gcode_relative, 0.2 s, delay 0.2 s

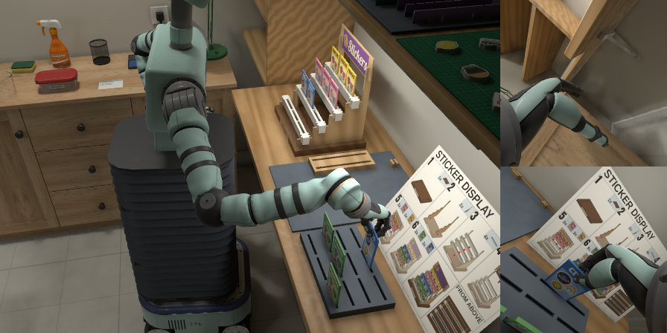R 504 -536 987, 7 1 -100, 99 13 7, 0, tips 13 35 104, 18 48 106, 4 47 106. L 66 375 730, 47 33 -82, -67 -47 -57, 81, tips 13 10 103, 18 -89 104, 3 -90 105. Base. Camera 172 -1349 1844, 4 79 -62, 100 -5 -1

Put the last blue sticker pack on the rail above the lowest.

T1 G91 G1 X-1.2 Y12.9 Z23.9 A0.0 B0.0 C0.0 S0.1
